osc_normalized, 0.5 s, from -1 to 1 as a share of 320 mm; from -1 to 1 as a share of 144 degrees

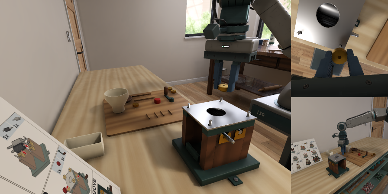R 501 42 190, 0 0 -100, 40 -91 0, 27. Base. Camera 824 374 342, -25 -89 -39, -95 30 -6

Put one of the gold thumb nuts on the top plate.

[0.004, -0.001, -0.060, 0.002, 0.002, 0.082, 0.66, 0.000, 0.000, 0.000]
